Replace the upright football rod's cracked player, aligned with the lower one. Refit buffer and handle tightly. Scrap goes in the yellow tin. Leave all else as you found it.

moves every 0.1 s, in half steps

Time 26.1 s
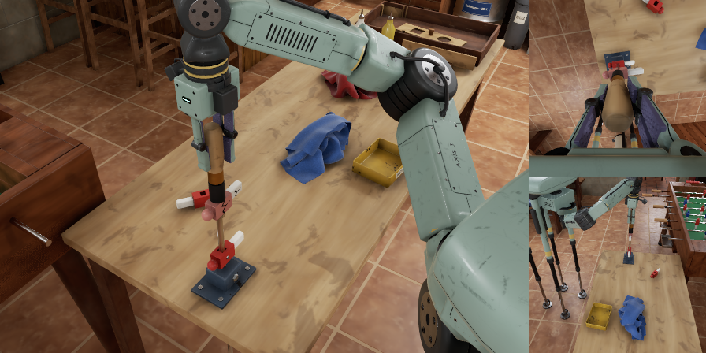C540 R483617409500600500558500582031e564594423

R500502500500386500500e496510505
R500502500500412500500
R500502500500454500500
hold
R502502501500498500500
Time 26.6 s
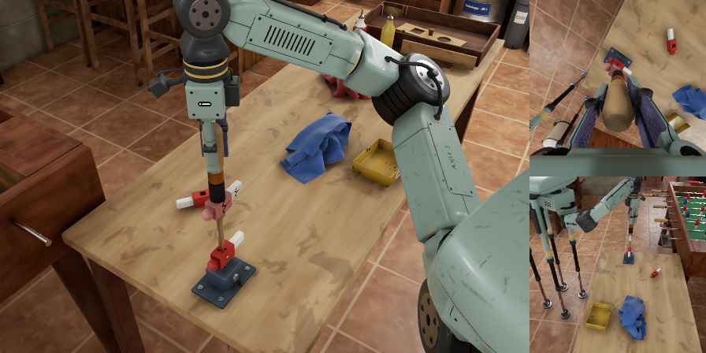C540 R483617409500600500501500600031e562596424

hold
hold
R500502500500502500512
hold
hold
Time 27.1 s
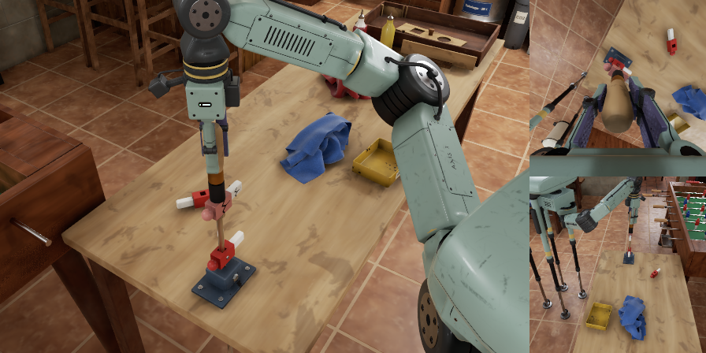C540 R483617409500600500501500600039e562596424

hold
R500500500500524500500e507486494
R500500500500566500500
R502500501500598500500e521462483
R502498501500610500500
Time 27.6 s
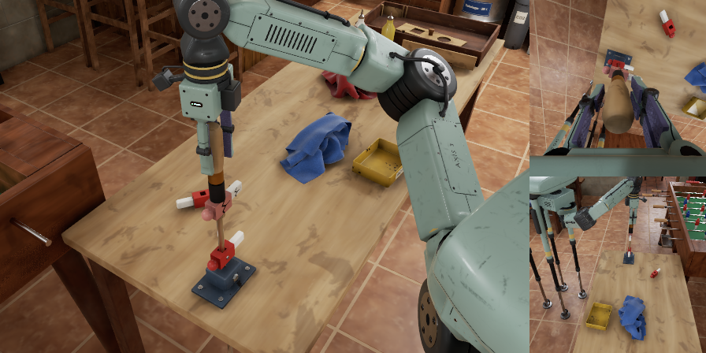C540 R483617409500600500538500592043e565592422

R500498500500612500500e521454477
R498500499500612500500
R500500500502612501500e512476488
R500500500502612501500e501502503
R500500500500612500500
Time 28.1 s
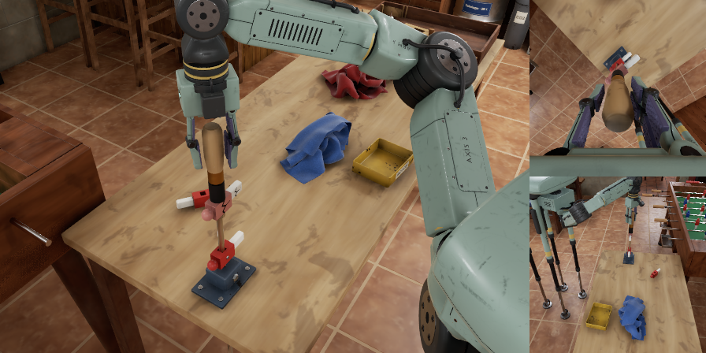C540 R483617409500600501598500518043e568585419

R500500500500612500500e500500500
R500498500500612500500e500502500
R500500500500610500500e499504502
R499502502500612500500e498506504
R500500500500610500500e502500501
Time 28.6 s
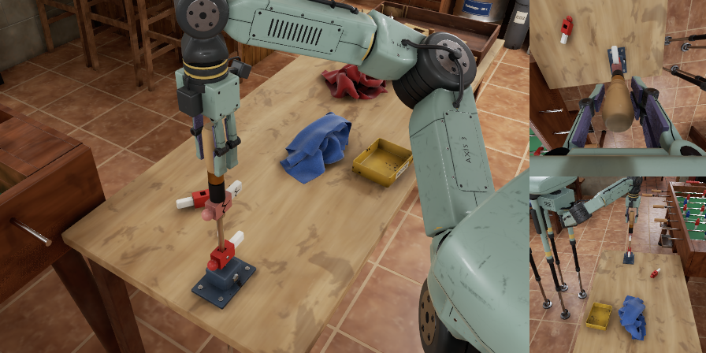C540 R483617409500600500576500435043e568585419

R500500500500612500500e500502500
R500500500500612500500e500500500
R500500500500612500500e500500500
R500500500500612500500e503494497
R500500500500612500500e502496496
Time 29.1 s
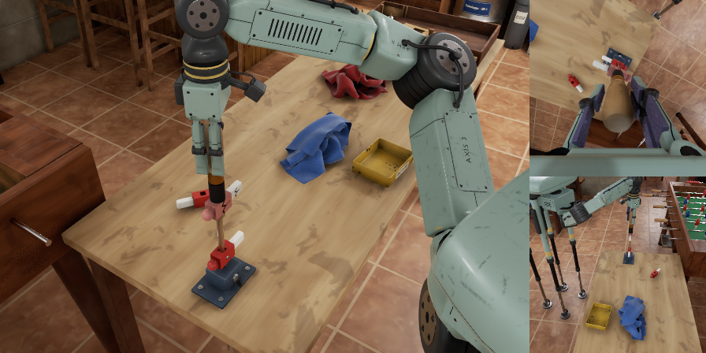C540 R483617409500600500477500403043e568585418

R500500500500610500500e499504502
R500500500500610500500e498506504
R500500500500612500500e499500502
R500500500500610500500e499502502
R500500500500612500500e501498498
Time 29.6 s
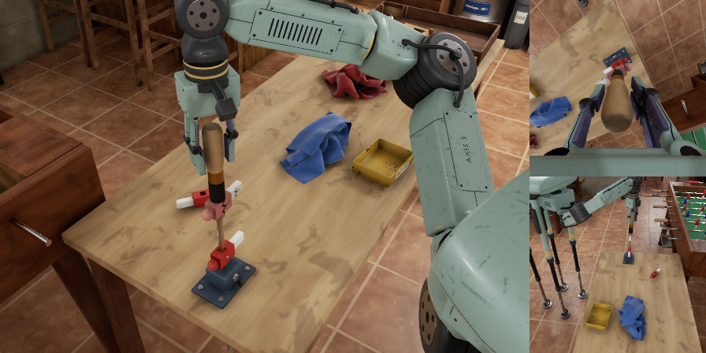C540 R483617409500600500406500465043e568585419

R500500500500614500500e500502500
R500500500500612500500e500500500
R500500500500612500500e500500500
R500500500500612500500
R500500500500590500500
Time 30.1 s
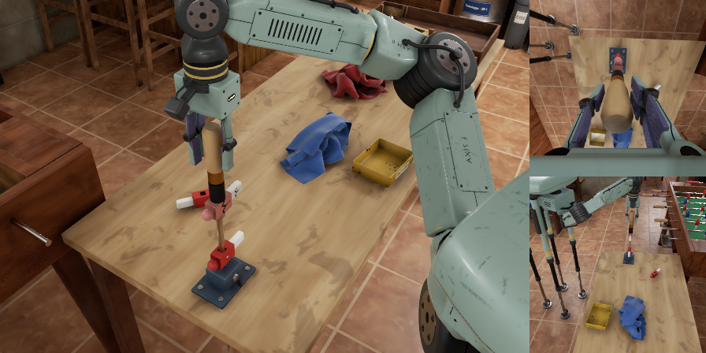C540 R483617409500600500420500560043e568584418

R500500500500546500500
R500500500
hold
R500500500500498500460
R500500500500498500460
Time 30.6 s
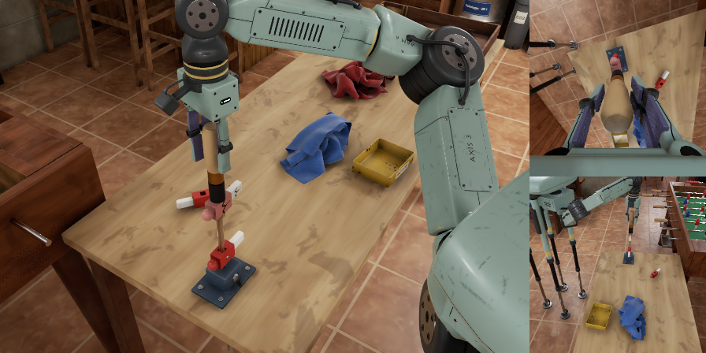C540 R483617409500600500434500575043e569582417

R500500500500500500460
R500500500500500500461
R500500500
hold
hold
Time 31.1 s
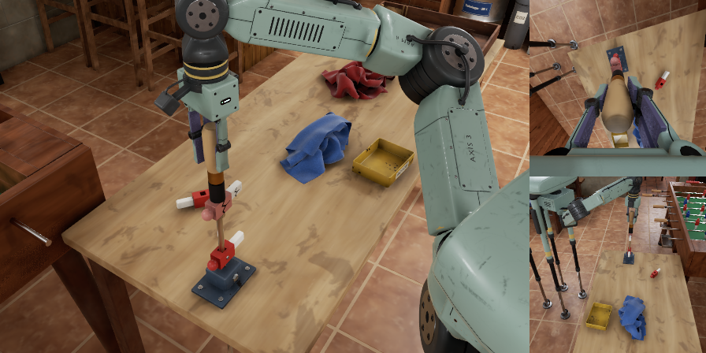C540 R483617409500600500434500575031e569582417

hold
R500500500500476500500
R500500500500434500500
R500500500500402500500e486538522
R500500500500392500500
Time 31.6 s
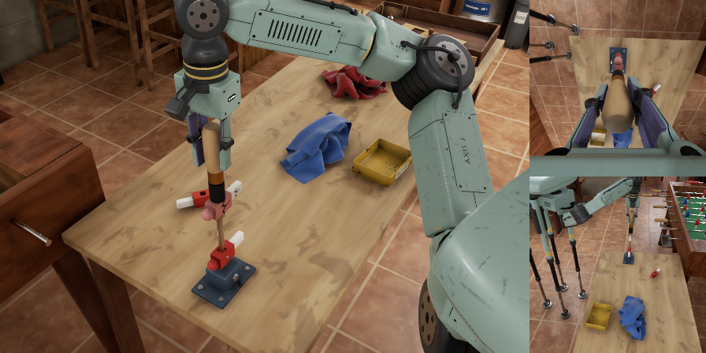C540 R483617409500600500410500543031e567586419

R500500500500390500500
R500500500500388500500e481538518
R500500500498388499500e493512506
R500500500498388499500e500500500
R500500500500388500500e501498498
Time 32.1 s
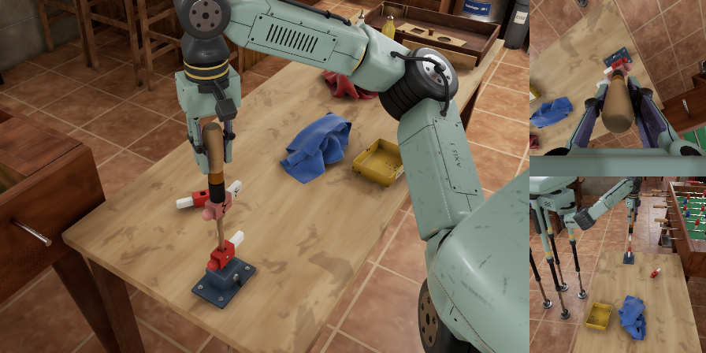C540 R483617409500600500410500457031e564593423

R500500500500390500500e498500499
R500500500500390500500e497502501
R500500500500388500500e501496498
R500500500500386500500e497502501
R500500500500388500500e500498500
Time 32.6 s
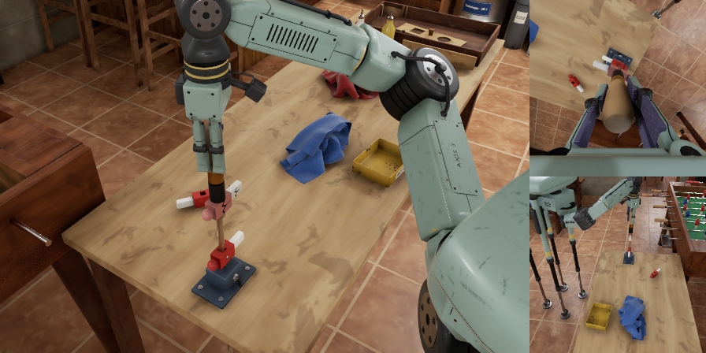C540 R483617409500600500496500400031e564593423

R500500500500388500500e497502501
R500500500500388500500e501494498
R500500500500390500500e495506502
R500500500500390500500e498498499
R500502500501388498500e501496498
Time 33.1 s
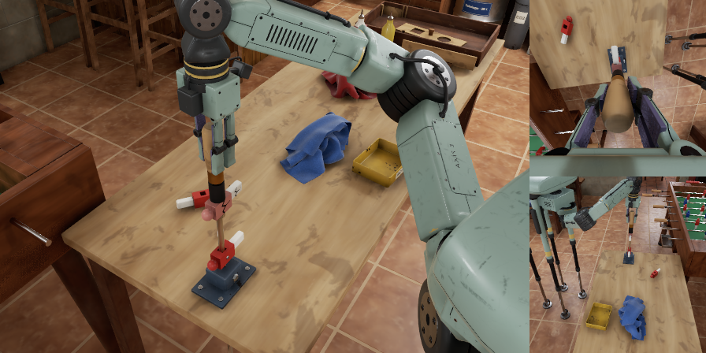C540 R483617409500600500581500442031e564593423

R500502500500388500500e501496498
R500502500500390500500e497502501
R500502500500388500500e497504501
R500502500500388500500e501496498
R500502500500388500500e497502501
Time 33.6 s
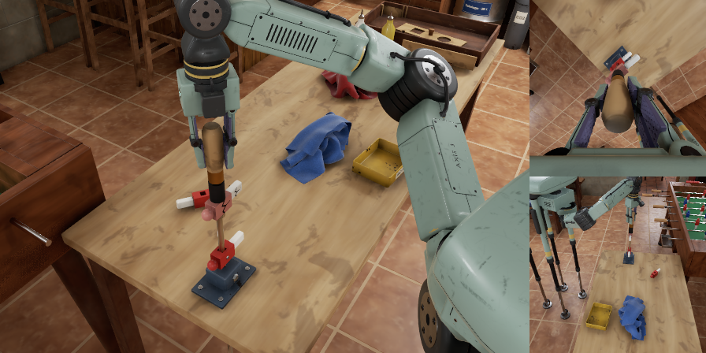C540 R483617409500600500593500537031e564593422

R500502500500390500500e500498500
R500502500500388500500e497506503
R500502500500390500500e490518507
R500502500500388500500e494510504
R500502500500412500500
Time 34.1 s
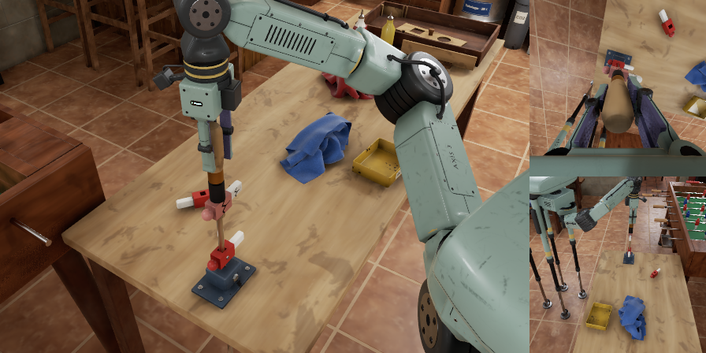C540 R483617409500600500521500598031e563595423

R500502500500454500500e502502501
hold
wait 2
R500502500500500500512
hold
hold
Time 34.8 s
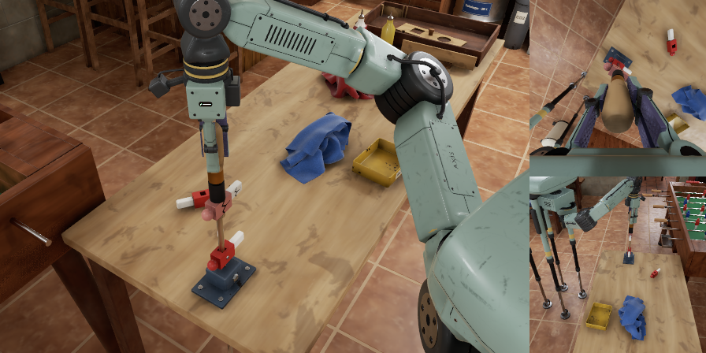C540 R483617409500600500500500600031e563595423

hold
hold
hold
hold
hold
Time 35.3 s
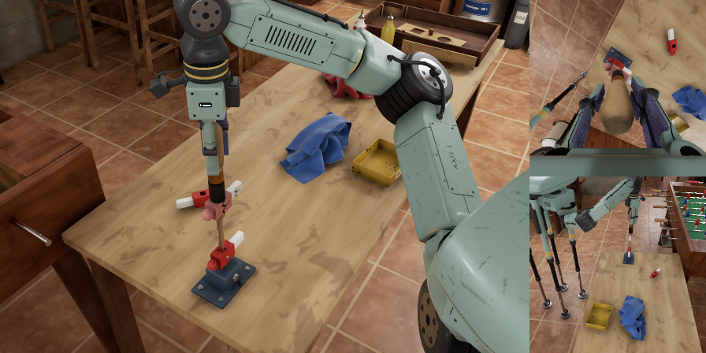C540 R483617409500600500500500600043e563595423

R500500500500524500500
R500500500500566500500e513476491
R500500500500598500500
R500498500500610500500e521456479
R500500500500612500500
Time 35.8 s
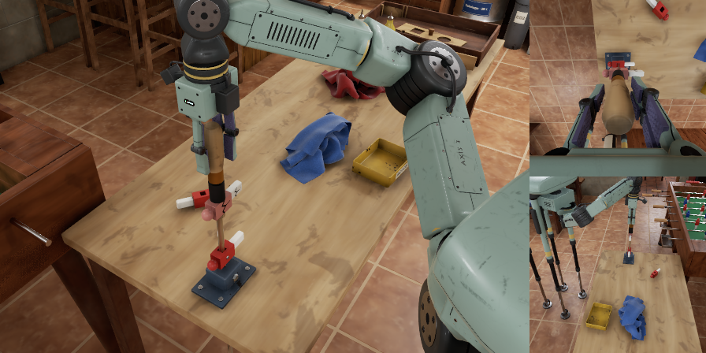C540 R483617409500600500564500577043e566589421

R502500501500614500500e513472486
R500500500500610500500e505486494
R499500502500612500500e501496498
R500500500500612500500e500500500
R500500500500610500500e500500500
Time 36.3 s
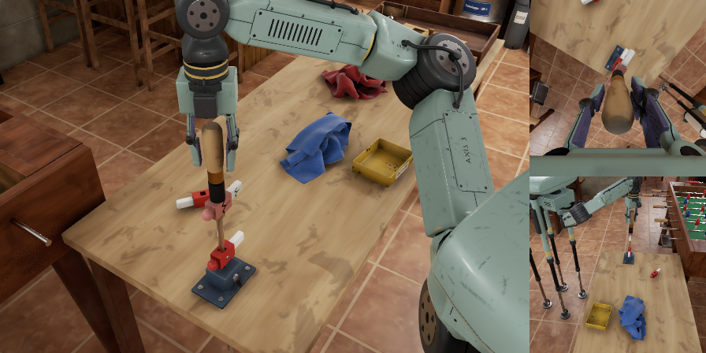C540 R483617409500600500599500489043e568585419

R500500500502612501500e502494496
R500500500500612500500e501496498
R500500500500612500500e497506503
R500500500500610500500e497506503
R500500500500612500500e500500500
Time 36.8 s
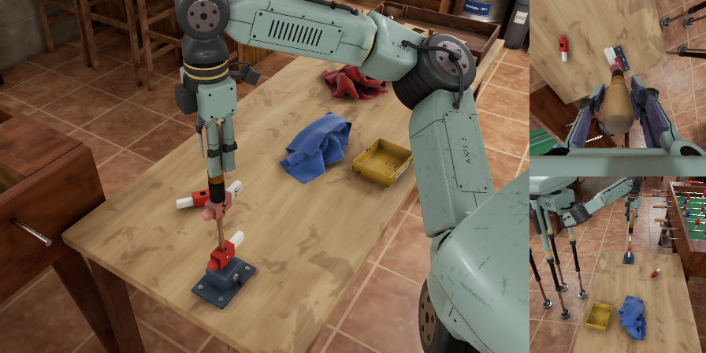C540 R483617409500600500545500411043e568585419

R500498500500610500500e499500502
R500500500500612500500e500498500
R500502500500612500500e497502501
R500500500500612500500e500500500
R500500500500612500500e500500500
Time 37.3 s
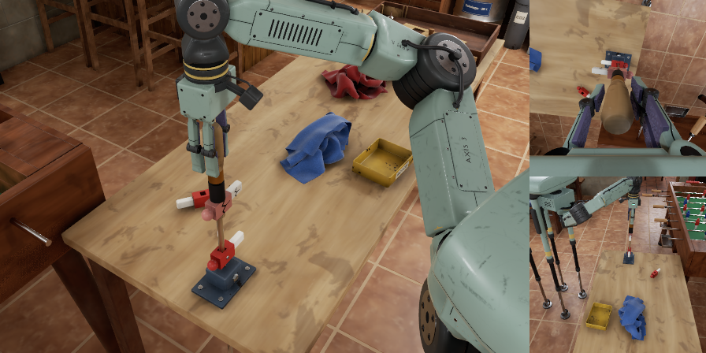C540 R483617409500600500450500414043e568585419

R500500500500610500500e502494496
R500500500500612500500e502496496
R500498500500614500500e499504502
R500500500500614500500e498506504
R500502500500612500500e502502501
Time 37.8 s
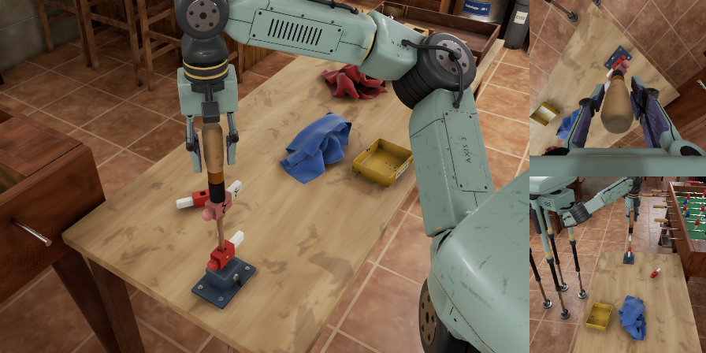C540 R483617409500600500400500495043e568585419

R500500500500610500500e499502502
R500500500500612500500
R500500500500614500500e505488494
R502500501500588500500e502502501
R500500500499544502500
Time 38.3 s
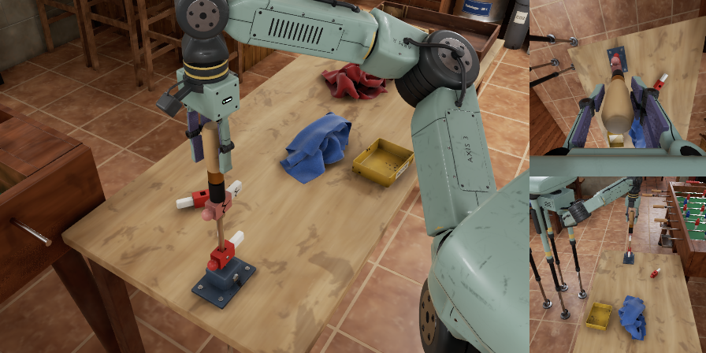C540 R483617409500600500432500574043e568584418

hold
R500500500
R500498500500498500460
R500500500500500500460
R500500500500500500460
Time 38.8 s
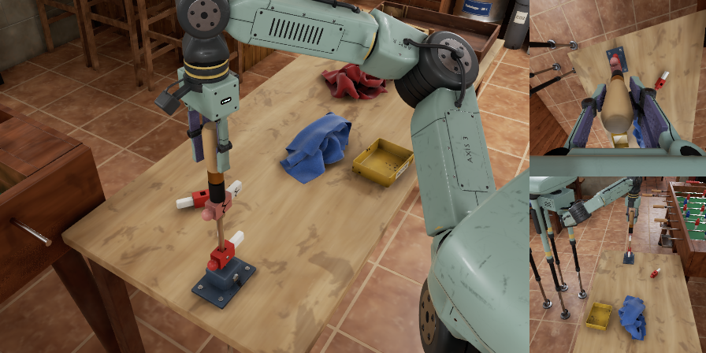C540 R483617409500600500434500575034e568584418

R500500500501500498462
hold
hold
hold
hold
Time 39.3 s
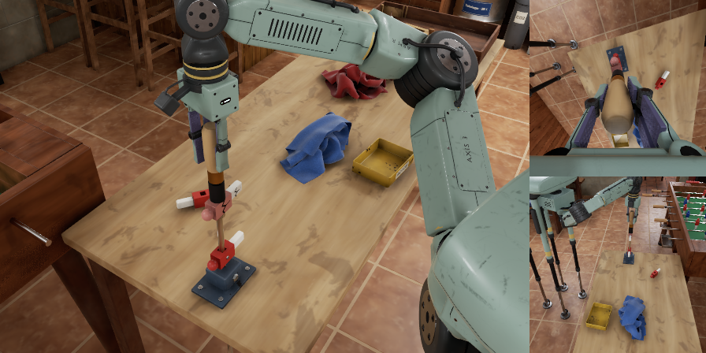C540 R483617409500600500434500575031e568584418

R500500500500476500500
R500500500500434500500
R500500500500400500500
R500500500500390500500e480542520
R500500500498390499500e488528512
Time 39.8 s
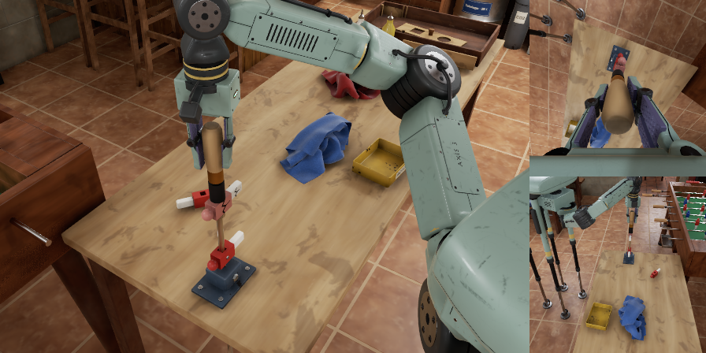C540 R483617409500600501401500515031e565591422

R500500500498390499500e493512506
R500500500498388499500e497506503
R500500500500388500500e497504501
R500500500500388500500e501496498
R500500500500388500500e498498499
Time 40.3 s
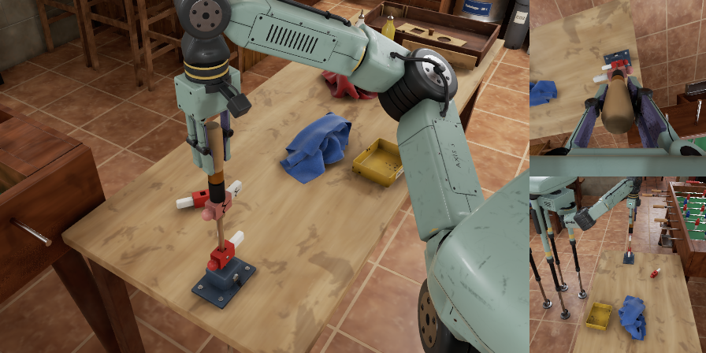C540 R483617409500600500433500426031e564593423

R500500500500388500500e500498500
R500500500500388500500e497502501
R500500500500388500500e501496498
R500500500500390500500e496504500
R500500500500388500500e498498499
